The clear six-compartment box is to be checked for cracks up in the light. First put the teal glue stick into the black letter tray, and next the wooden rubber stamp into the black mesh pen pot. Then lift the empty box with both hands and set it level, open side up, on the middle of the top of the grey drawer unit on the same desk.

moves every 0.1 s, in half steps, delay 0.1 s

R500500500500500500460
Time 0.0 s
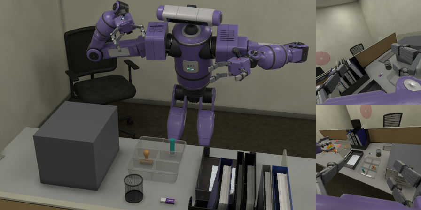C527 R469660737526549417407536493128e412698814 L575677666434507425427517566128e686680758

R501506491500496500460
R505516477500492500460
R509532459501484502500
R516548442501476504500
R520562436501470504460
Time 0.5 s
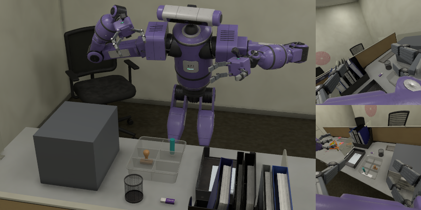C527 R472667728535551421408535481112e413701813 L575677667434507425427517566128e686680758

R525572438501468504460
R529576443500468506460
R531580449499470509460
R535584454499470511465
R537584460499470511500
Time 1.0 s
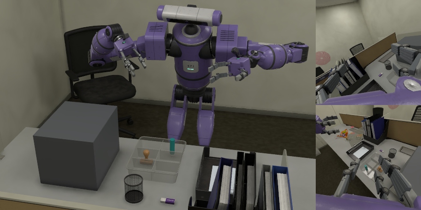C527 R480688713554555436416529454036e413706809 L575677666434507425427517566128e686680758

R538586464499470511500
R539588466500472513500
R540588467500472513500
R540586469498472513500
R543586471499472515500
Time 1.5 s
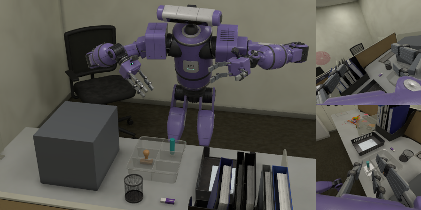C527 R491713703563561453429520432036e412706800 L575677666434507425427517566128e686680758

R543586471500472517500
R542586469498474518500
R544584468497474516500
R544584468498474518500
R545584465498474518500
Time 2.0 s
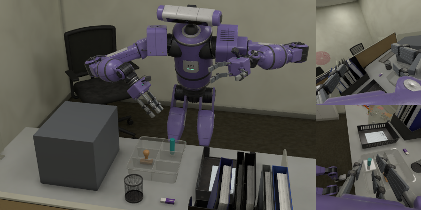C527 R504737694563571468447510416036e416712780 L575677666434507425427517566128e686680758

R545580464496474518500
R544574462496476518500
R536558469497480516500
R524540477498486511500
R513520487498494507500
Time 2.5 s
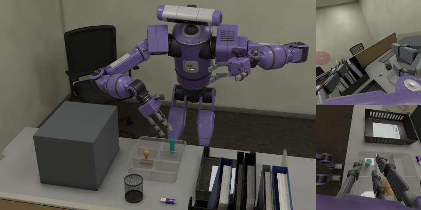C527 R514755685558579479466501406036e425722762 L575677666434507425427517566128e686680758

R505506496499498503500
hold
hold
hold
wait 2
R504518499
